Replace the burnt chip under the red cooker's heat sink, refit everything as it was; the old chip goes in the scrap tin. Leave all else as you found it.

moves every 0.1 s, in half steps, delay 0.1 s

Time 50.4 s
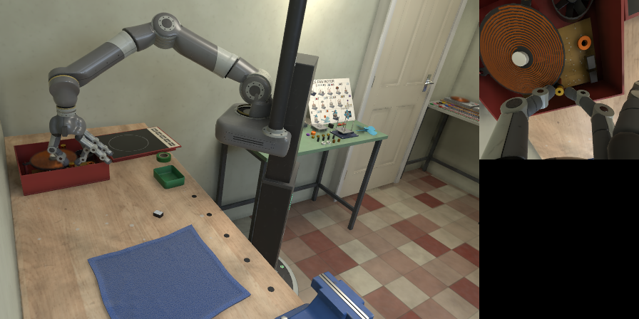C527 R370661530499600500598501519017t500480676i530628654m500521677r470626655e439551589

R500496500501590498500t500495498
R497498501500596500500t500499500
R500500500500598500500t500501501e503494491
R500498500500598500500m500500501
R499498502500598500500t500502501
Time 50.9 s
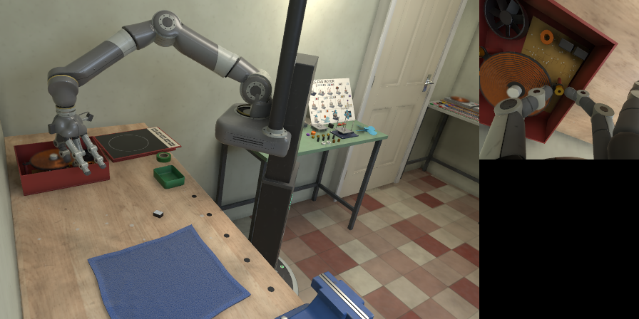C527 R370661530500600500580500440022t500475675i530628654m500521677r470626655e440549585

R500498500500600500500
R502500501500600500500
R500500500500598500500
R500498500500596500500
R500498500500598500500
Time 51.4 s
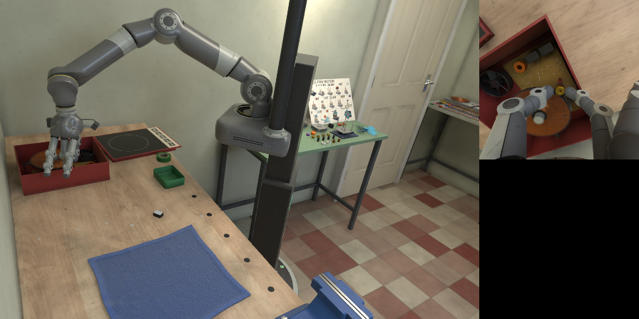C527 R370661530500600500506500400020t500477676i530628654m500521678r470626655e442546580

R502500501500602500500
R501500503500604500500e507492486
R500498500500604500500
R499498502500602500500
R500500500500602500500
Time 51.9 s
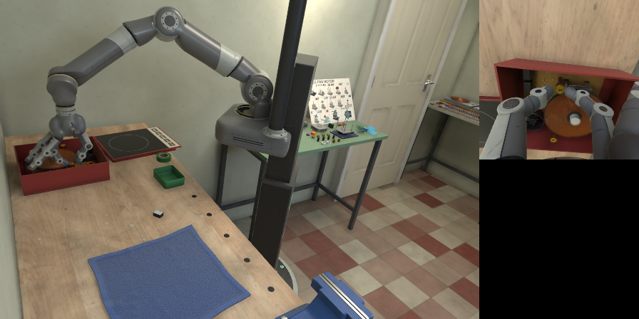C527 R370660530501600500415501448020t500477676i530628654m500521678r470626655e444543575

R502500501500602500500
R500498500500604500500
R500498500500604500500
R500500500502602501500e508494477
R500500500502602501500
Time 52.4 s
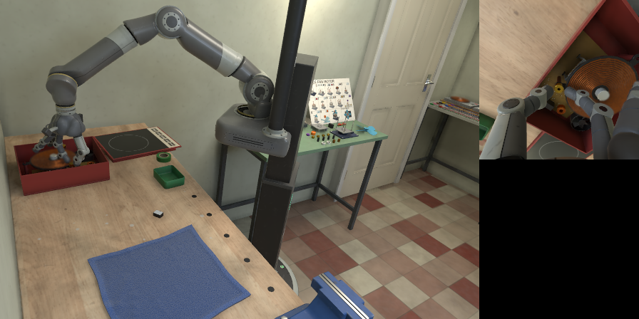C527 R370660530501600499410501544020t500477676i530628654m500521678r470626655e446541567

R500500500500604500500
R500500500500604500500
R500500500500604500500
R501498498499602502500
R502498501502602501500
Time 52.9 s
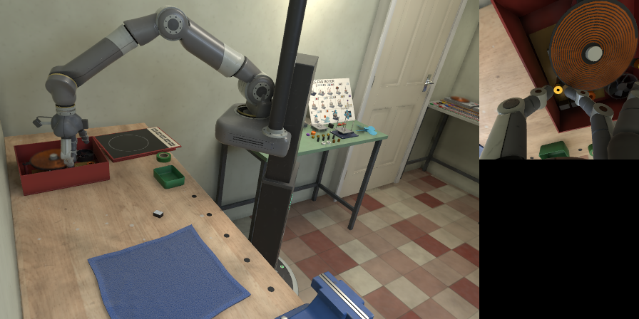C527 R370660530500600500489500599020t500477676i530628654m500521678r470626655e449540560

R500498500502602501500
R500500500500602500500
R500500500500604500500
R500500500500604500500e510504474
R500502500500592500500
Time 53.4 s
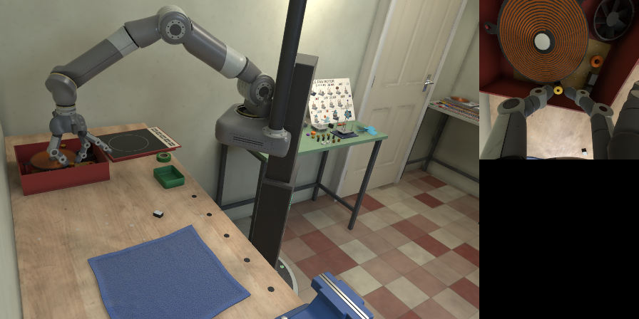C527 R370660530500600500578500563020t500477676i530628654m500521678r470626655e453540551

R501508503500572500500e510512467
R500510500500546500500e510514466
R501506498502520501500
hold
R499500502500498500500
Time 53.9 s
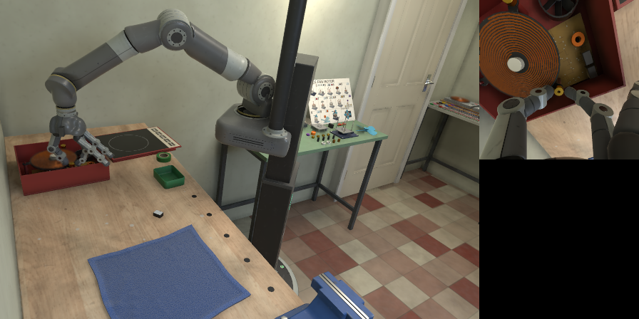C527 R370661529500600500600500509020t500477676i530628654m500521678r470626655e455542543

Rt500499501
hold
Rt500501501m500491497
Rt500512497
Rm500491497
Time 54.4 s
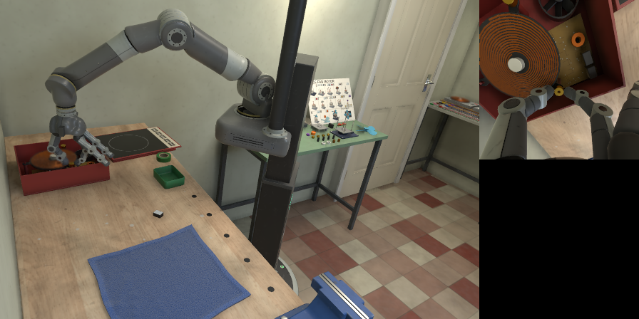C527 R370661530500600500599500510017t500478676i530628654m500518677r470626655e455542544

Rm500491497
hold
hold
R502502501
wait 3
R502504501500476500500
R502506501500448500500
R502506501501422498500
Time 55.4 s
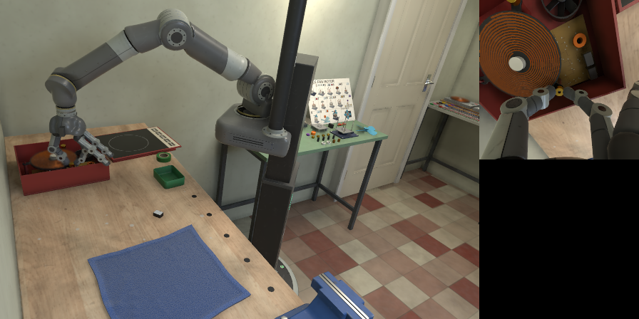C527 R370661530499600500598501518012t500482676i530628654m500517677r470626655e454542544

R502506501501404498500
R504506501501398498500
R504506501501396498500
R504504501501394498500
R504504501498394499500
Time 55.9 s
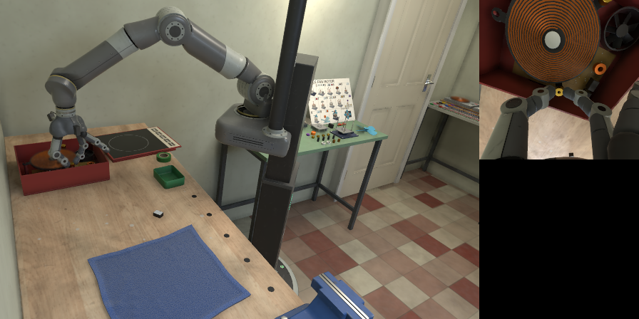C527 R370661529499600500558500581012t500481676i530628654m500517677r470626655e452541551

R503506503498396499500
R503504503501396498500e486502538
R503504503501396498500
R502506505500396500500
R502504505500394500500
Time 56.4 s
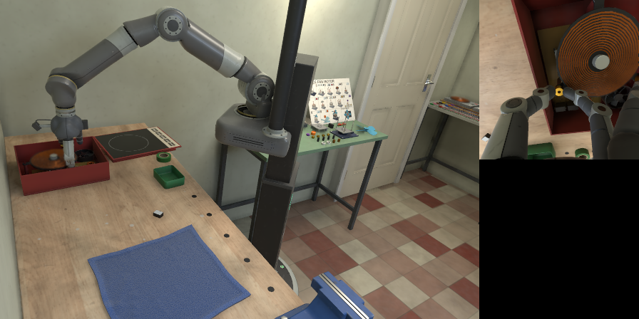C527 R370661529500600500462500593012t500481676i530628654m500517677r470626655e448540561

R502504505500394500500
R502506505501396498500
R502504505501396498500
R501504504500396500500
R501504504500396500500
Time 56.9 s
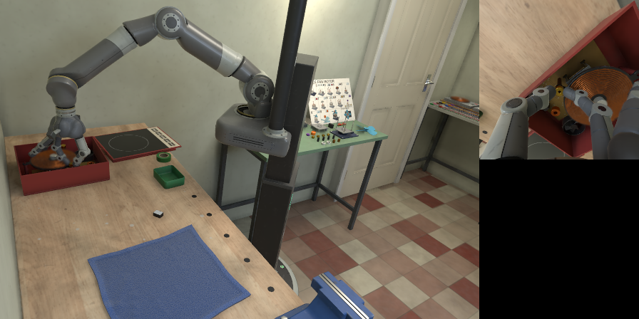C527 R370661529500600500400500508012t500482675i530628654m500518677r470626655e446542568

R501504504500396500500
R499506504500396500500
R499504504500396500500
R499504504500394500500e488516527
R499506504502394501500
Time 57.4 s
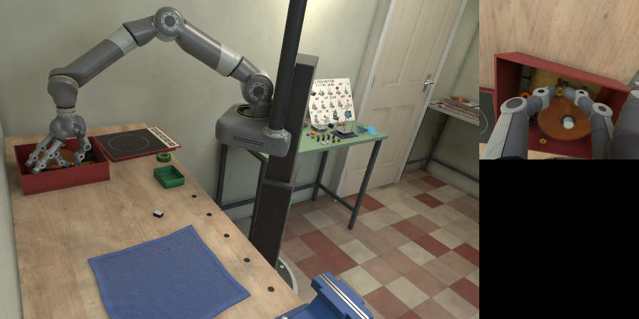C527 R370661529500600500439500420012t500482675i530628654m500518677r470626655e443543575

R499504504502396501500
R499504502500398500500
R499506502501400498500
R497504501500400500500
R498506499500400500500
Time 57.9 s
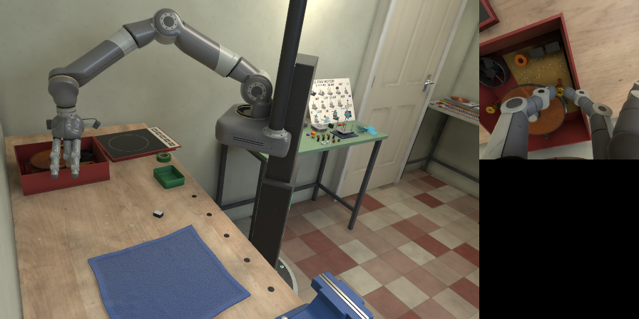C527 R371661530500600500524500403012t500483675i530628654m500518677r470626655e441546581

R500506500500400500500
R500506500500400500500e491516520
R502506501501400498500
R502506501501400498500e489522524
R502506501500412500500e489526530
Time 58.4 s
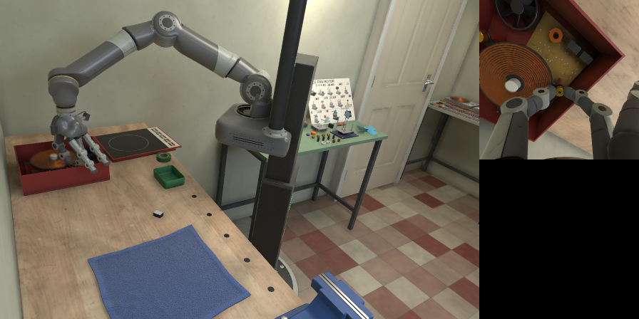C527 R370661530499600500593501464012t500482675i530628654m500518677r470626655e440549586

R502506501500430500500
R502506501501454498500
hold
hold
Rt500503499m500496499
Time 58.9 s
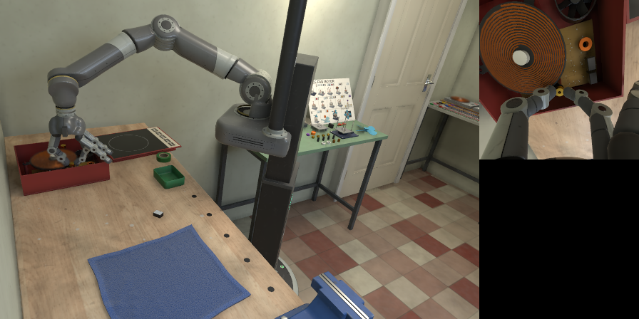C527 R370661530499600500596500527012t500482675i530628654m500518677r470626655e438553589

Rt500493500m500504500
Rt500493499m500505500
hold
R502504501t500493500m500501500
Rt500494501m500498500
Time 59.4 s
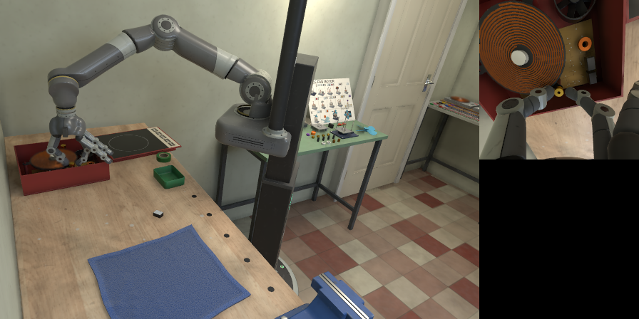C527 R370662530500600500596500527020t500479674i530628654m500522677r470626655e438553590

Rt500495503
Rt500499503
Rt500504502
Rt500504502
Rt500505502
Rt500504501
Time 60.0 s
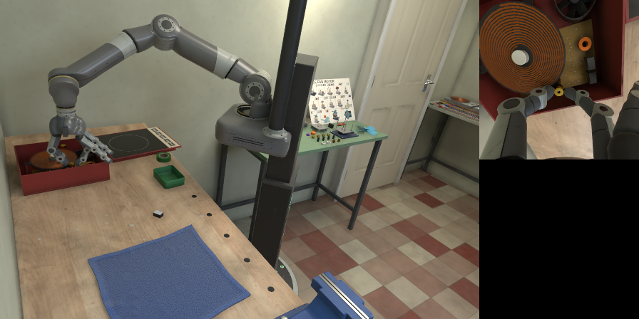C527 R370661530499600500596501527018t500479676i530628654m500520677r470626655e438553590

Rt500503500
R504508501501502498500t500501498
R504500501501516498500t500498498
R504492501499530497500t500495498
R500486500499534497500t500495498
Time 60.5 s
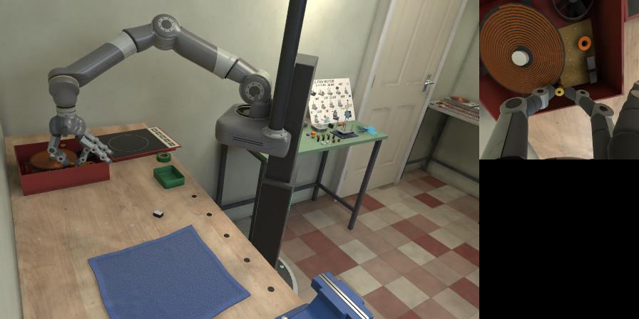C527 R370661530499600500598501522017t500480676i530628654m500520677r470626655e438552589

R499486502500530500500t500497499
R500492500500516500500t500500501
R500496500500504500500m500500501
hold
hold
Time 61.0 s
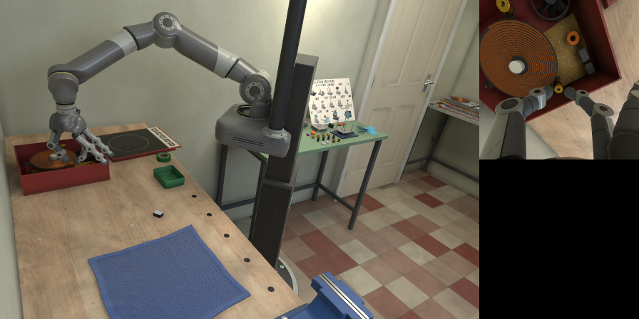C527 R370658530500600500600500501021t500476675i530628654m500520678r470626655e439550589

R500492500500516500500t500487498i500497503m500517497r500498502
R500486500500536500500t500485491m500514482
R500490500500556500500t500488484
R500496500499576497500t500495484m500503487e503496499
R500498500499586497500t500501489m500495496
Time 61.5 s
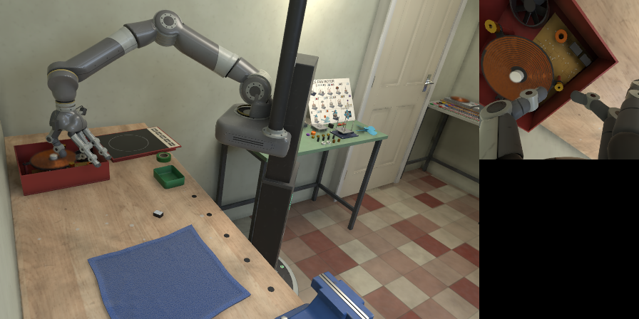C527 R370656530500600500597500476042t500466669i530625656m500531664r470625657e440548588

R499498502499588497500
R502498501498590499500t500502499
R501498498498590499500t500504502m500495500
R501498498498584499500t500507502
R500498500498576499500t500506499i500498501m500494497r500498502e503492497
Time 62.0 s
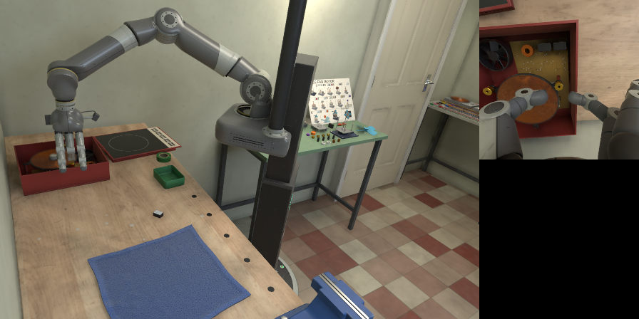C527 R370656529501600498538498407032t500469658i530625657m500525660r470624657e441546586

R500498500498558499500t500502500i500499500m500499500r500501500
R501498503498540499500t500502499i500499500m500494498r500499501
R501498503500520500500t500506497i500495504m500487495r500496503
R500500500t500501500i500501500m500498500r500499500
Rt500500501i500502499m500505502r500504496
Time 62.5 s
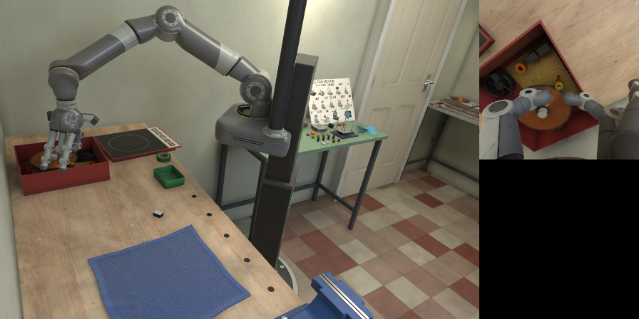C527 R370655529500600497498497400016t500476656i530621659m500515657r470620661e442544585

Rr500503497
R501502498
R501520498r500503497
R501538498498500499500i500501499r500503497
R501538498r500505496
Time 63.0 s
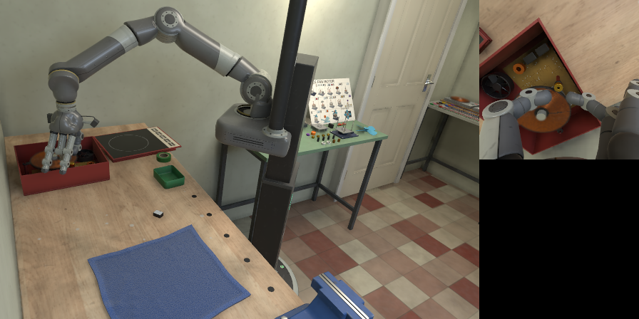C527 R370657529500600497498497400024t500475658i530624658m500522660r470617664e442545584

R500528500
R502514501r500505496
Ri500502498r500505496
R500500500r500504496
hold
Rr500504496
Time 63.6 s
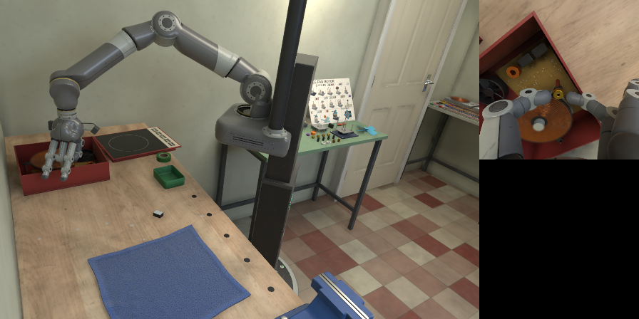C527 R370664529500600496498496400025t500474658i530623659m500522660r470622660e440549584

Rr500503497
Rt500505500i500502498m500495500r500504496
hold
Rt500505500r500504496
Rt500504500m500495500
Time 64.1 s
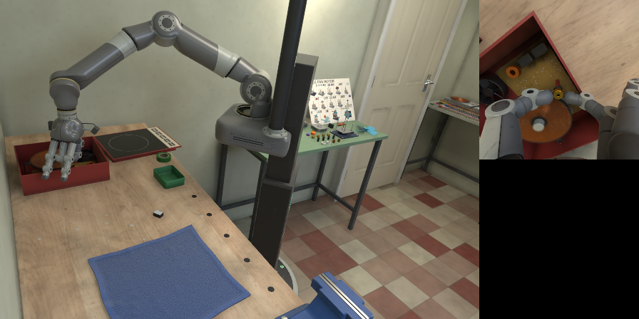C527 R370664529500600496498496400017t500478658i530622659m500519660r470620661e440549584

Rt500503500m500495500
Rt500503500
Rt500499499m500499500
Rt500501498i500502498m500497498r500504496
Rt500502498i500499501m500495497r500501499
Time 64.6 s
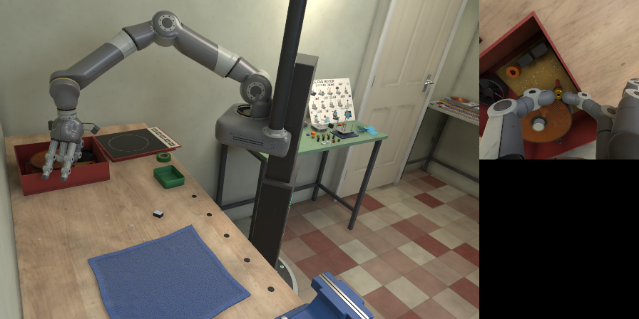C527 R370664529500600496498496400011t500480658i530622659m500515660r470620661e440549584

Rt500503499i500497502r500499500
Ri500496503m500494498r500499501
Rt500504498i500496503m500494497r500498501
Rt500505498i500492506m500493497r500499501
Ri500492506m500492496r500497502
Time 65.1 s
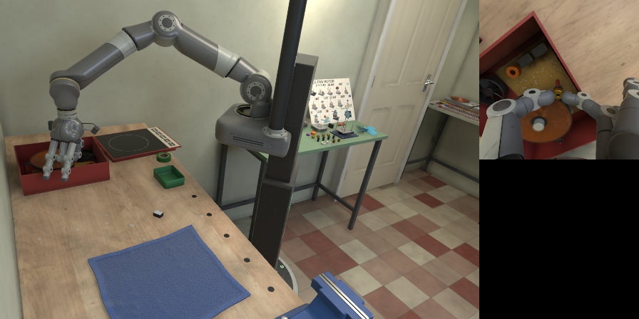C527 R370664529500600496498496400011t500480658i530617663m500514660r470615665e440549584

Rt500506498i500492505m500491496r500494504
R500500500500488500500t500506497i500493505m500490495
R500500500500468500500i500493504r500493504
R499500502500444500500i500492504r500493504
R501500503500424500500i500496502r500492505
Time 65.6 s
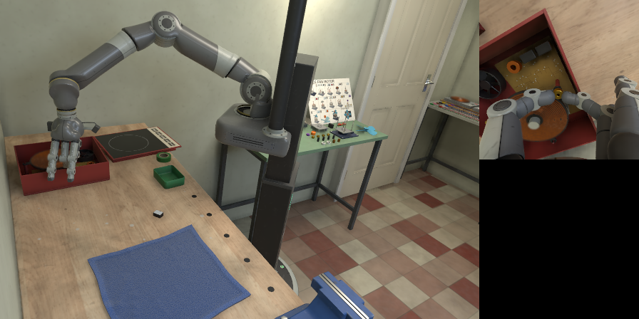C527 R370664529501600496515496401011t500481658i530605672m500515660r470608670e440549585

R502500501500412500500i500495503r500492504
R499500502500406500500i500494503r500494503
R500500500500412500500i500495502
R500500500500422500500r500496502e493516508
R502498501500442500500i500498501
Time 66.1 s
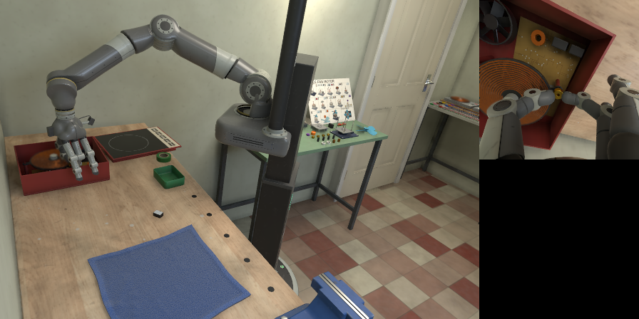C527 R370664529503600498579496439011t500481658i530597676m500514660r470599675e438553587

R500494500500468500500
R500492500500488500500
hold
R502498501500500500500
hold
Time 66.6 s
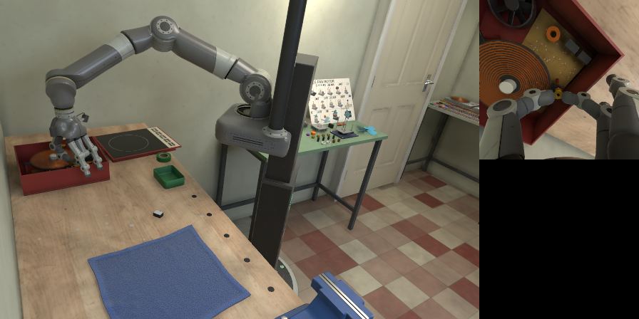C527 R371663529504600499593496464011t500481658i530595676m500514660r470596676e438554588

R500500500
R500492500
R500478500
R506460502500502500500
R514444503500506500500
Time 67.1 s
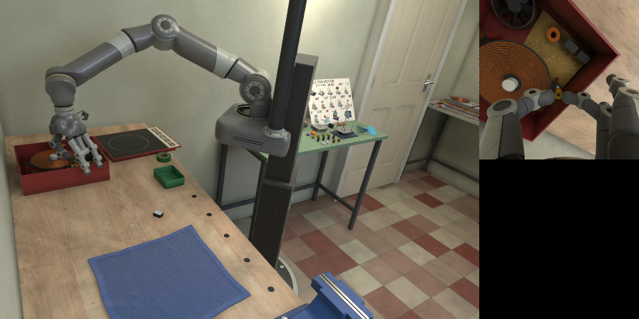C527 R371661529504600499593496465011t500481658i530595676m500514660r470596676e438552588

R538450507500518500500
R572474513501532498500
R594492522499542497500
R601498522499544497500
R601502520499544497500e546444532
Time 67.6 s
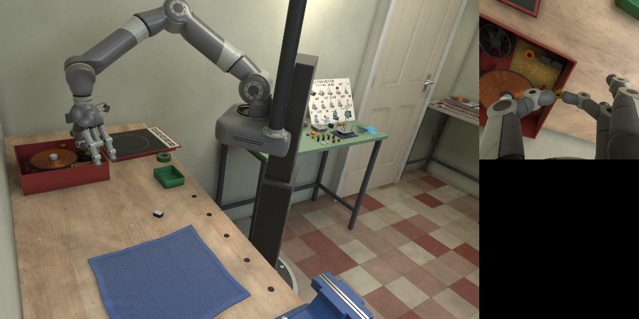C527 R388651533503600497580496441011t500481658i530595676m500514660r470596676e447537594

R599506519499544497500e546450525
R583526518499538497500e531468514
R559560513499526497500e501498503
R533584508501514498500e475526493
R513590500501506498500
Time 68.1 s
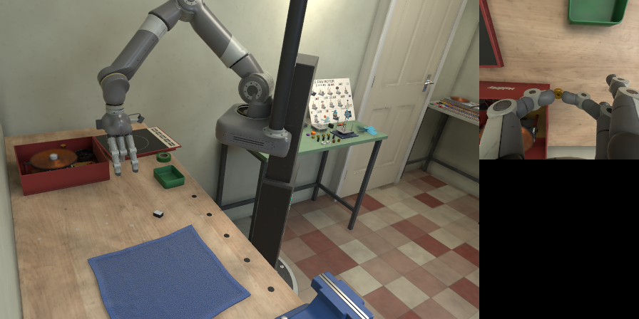C527 R410661537503600495557495418011t500481658i530595676m500514660r470596676e456527599

R503576499
R500556500
R499532502
R500512500
hold
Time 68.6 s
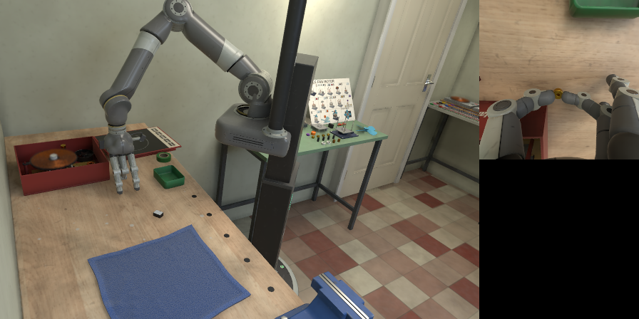C527 R410677537504600496555495417011t500481658i530595676m500514660r470595676e448536596

hold
hold
R499504502
R501510503
R502512501
R500510500
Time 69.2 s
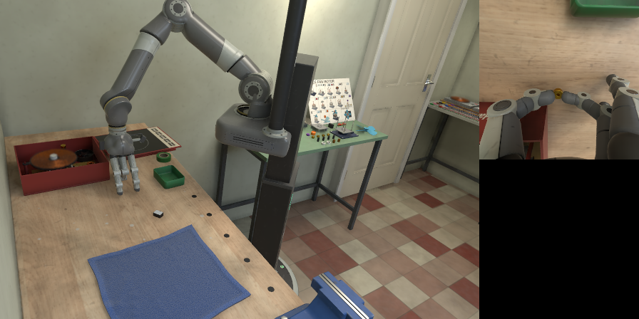C527 R410678537503600496555495417011t500481658i530595676m500514660r470595676e447537596

R500506500
R499502502
hold
hold
Rt500505497m500492496r500499500
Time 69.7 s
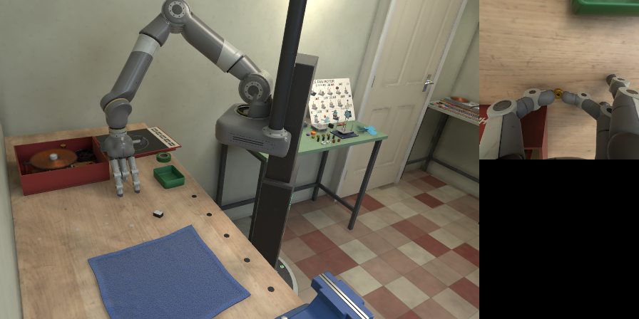C527 R410679537503600496555494417011t500481658i530595676m500514660r470596676e447538596

Rt500502499m500497499
Rt500499500m500501500r500501500
Rt500497500m500502500r500501500
Rt500496500m500504500
Rt500495500m500505500r500499500
Rt500496500i500510495m500507500r500513492
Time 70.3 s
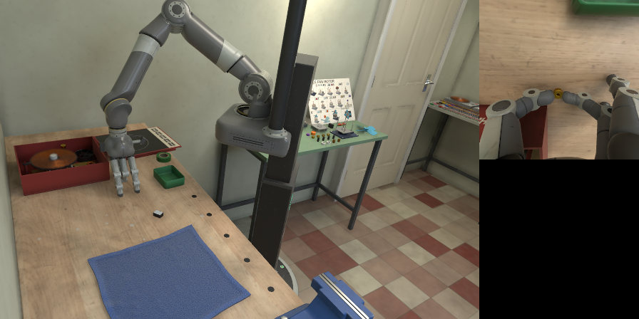C527 R410679537503600495555494417014t500479658i530595676m500516660r470596676e447538596

Ri500521487r500517490
Ri500519488r500520488
Ri500517489r500517488
Ri500512491r500512491
Ri500509493r500507494
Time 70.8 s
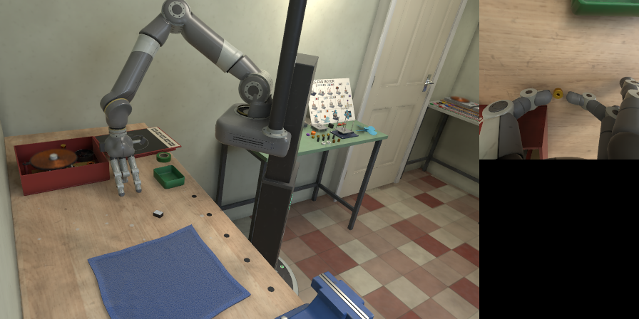C527 R410679537503600496555495417025t500475658i530615664m500523660r470617664e447538596

Rr500504497
hold
Ri500501499r500501499
R500496500t500496500m500504500
R500476500t500488500m500512501r500502498
